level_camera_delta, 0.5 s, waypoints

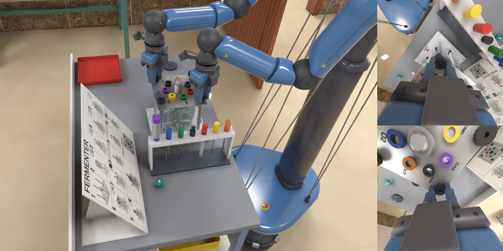R -71 759 971, 0 100 1, -53 1 -85, 26. L 98 756 874, 0 100 -1, -71 -1 -71, 26. Base. Camera 959, 5 72 70, 100 -7 0

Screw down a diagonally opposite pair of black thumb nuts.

R499501499499627502474 L500500506501627499474
